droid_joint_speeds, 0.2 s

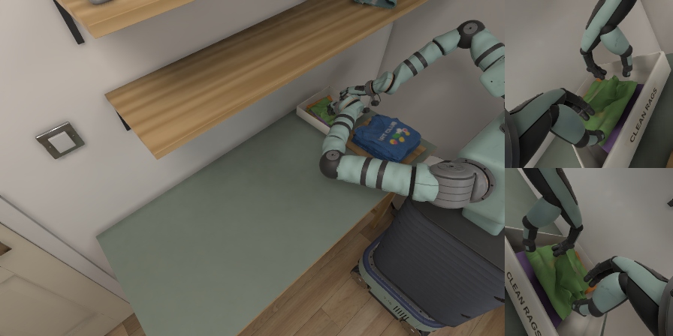R joints 120 46 -119 98 47 -43 113, 642 -60 858, 25 6 -97, 92 30 25, 35, tips 13 15 105, 18 63 105, 3 63 105. L joints 80 44 -63 96 61 -69 75, 630 37 845, 14 -11 -98, -92 35 -17, 29, tips 13 -19 104, 18 -60 106, 3 -60 105. Torso joints 155. Base. Camera 63 871 1720, 52 -34 -78, -62 -78 -7

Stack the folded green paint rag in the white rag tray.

[0.00, 0.00, 0.00, 0.00, 0.00, 0.00, 0.00, 0.56, 0.000, 0.000, 0.000, 0.000, 0.000, 0.000, 0.000, 0.000, 0.000, -0.05, -0.02, -0.01, -0.01, -0.07, 0.03, 0.01, 0.64, 0.000, 0.000, 0.000, 0.000, 0.000, 0.000, 0.000, 0.000, 0.000, 0.000, 0.000, 0.000, 0.00]
